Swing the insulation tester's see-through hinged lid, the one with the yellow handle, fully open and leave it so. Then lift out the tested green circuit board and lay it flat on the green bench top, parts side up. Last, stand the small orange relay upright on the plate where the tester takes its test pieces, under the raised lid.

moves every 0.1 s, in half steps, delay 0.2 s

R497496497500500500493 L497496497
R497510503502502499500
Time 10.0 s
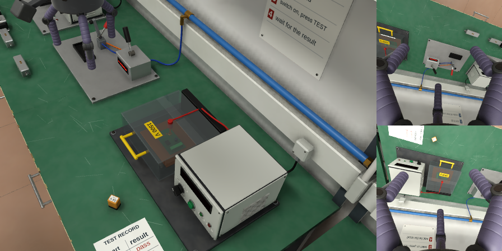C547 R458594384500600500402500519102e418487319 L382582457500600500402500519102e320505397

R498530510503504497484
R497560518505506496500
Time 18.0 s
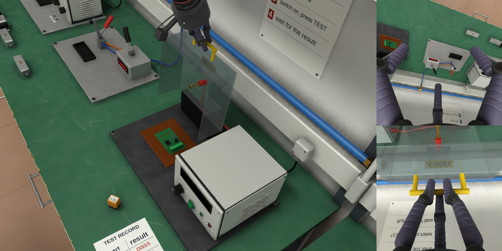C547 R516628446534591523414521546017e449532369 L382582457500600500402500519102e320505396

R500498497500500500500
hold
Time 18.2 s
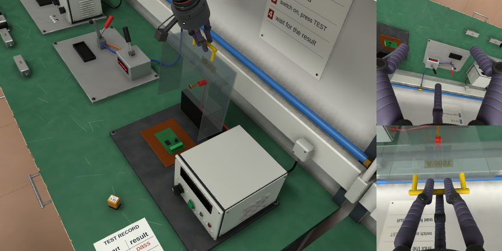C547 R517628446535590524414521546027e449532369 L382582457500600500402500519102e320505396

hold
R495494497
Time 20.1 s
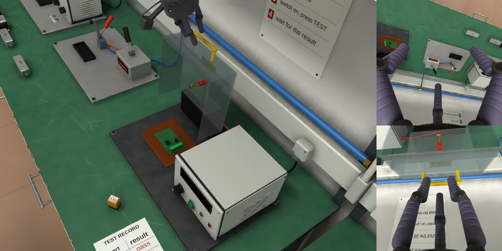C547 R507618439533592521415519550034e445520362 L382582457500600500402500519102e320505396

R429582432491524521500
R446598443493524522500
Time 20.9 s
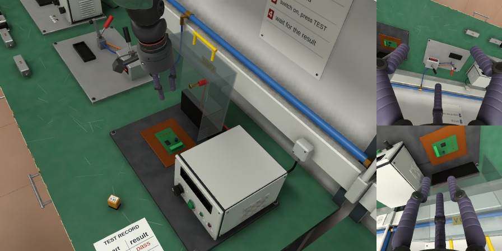C547 R492652422515599507428506570034e448529362 L382582457500600500402500519102e320505396

R504626486496516511500
R505624488496516514500
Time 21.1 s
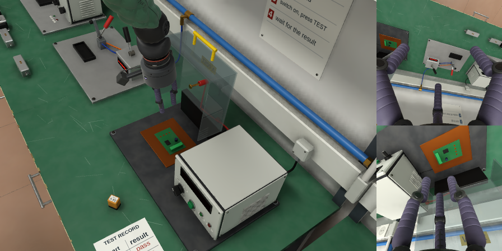C547 R492663421512599505432504573034e451537365 L382582457500600500402500519102e320505396

R505620488496514511500
R505610488496514511500
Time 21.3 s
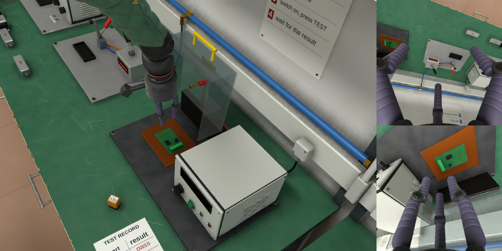C547 R493675420508600503436503577034e454546368 L382582457500600500402500519102e320505396

R504590489497512508500
R501568492498510507500
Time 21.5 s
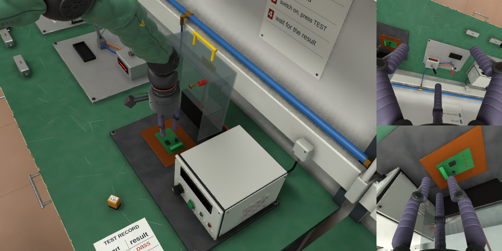C547 R494685419504600501439501579034e456557370 L382582457500600500402500519102e320505396

R499538496
hold
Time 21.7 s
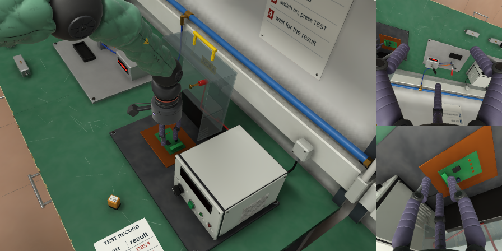C547 R494694418501600500442501582034e457566371 L382582457500600500402500519102e320505396

R499500498
hold
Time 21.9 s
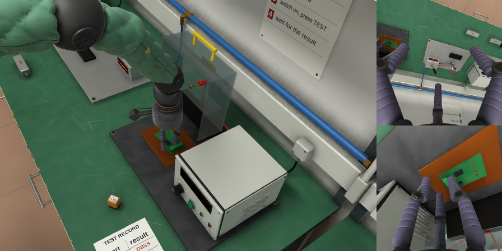C547 R494697418500600500443500582034e457571371 L382582457500600500402500519102e320505396

hold
R512506508
R527516516
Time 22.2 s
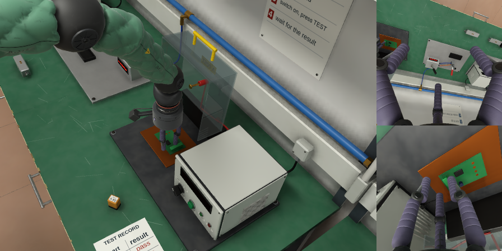C547 R494697418500600500443500582034e457571371 L382582457500600500402500519102e320505396

R536526524
R535530523
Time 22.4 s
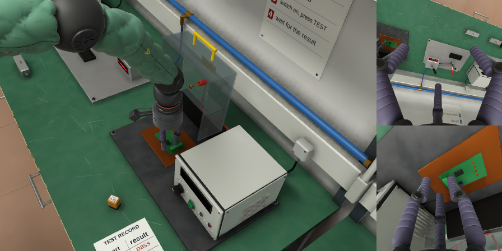C547 R495698418500600500443500582034e457572371 L382582457500600500402500519102e320505396

R524532516
R515532508
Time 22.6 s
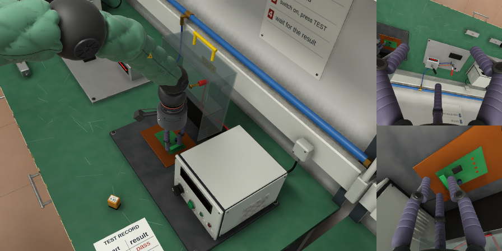C547 R498700420500600500443500582034e457577372 L382582457500600500402500519102e320505396

R504530502
R500526500
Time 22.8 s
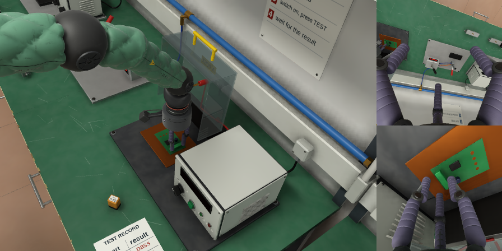C547 R501703422500600500444500583034e456584373 L382582457500600500402500519102e320505396

R496518498
hold
